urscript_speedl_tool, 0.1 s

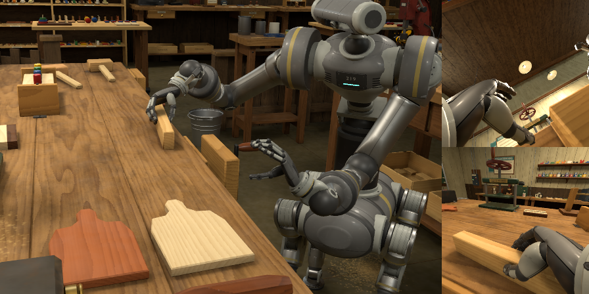R -157 401 1414, 7 77 -64, -95 -15 -29, 25, tips 13 19 104, 18 58 105, 4 56 105, -10 54 102, -23 55 92. L 95 429 1164, -100 0 4, 0 100 0, 74, tips 13 4 104, 18 -83 105, 3 -83 105, -10 -84 102, -23 -83 88. Camera 1302, 1 32 95, 100 -3 0

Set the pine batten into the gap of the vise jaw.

speedl(in_tool([0.000, 0.000, 0.000, 0.00, 0.00, 0.00]), a=5) # right
rq_move(223) # right
set_thumb([0.000, 0.000, 0.000]) # right
set_index([0.000, 0.000, 0.000]) # right
set_middle([0.000, 0.000, 0.000]) # right
set_ring([0.000, 0.000, 0.000]) # right
set_little([0.000, 0.000, 0.000]) # right
speedl(in_tool([0.000, 0.000, 0.000, 0.00, 0.00, 0.00]), a=5) # left
rq_move(19) # left
set_thumb([0.000, 0.000, 0.000]) # left
set_index([0.000, 0.000, 0.000]) # left
set_middle([0.000, 0.000, 0.000]) # left
set_ring([0.000, 0.000, 0.000]) # left
set_little([0.000, 0.000, 0.000]) # left
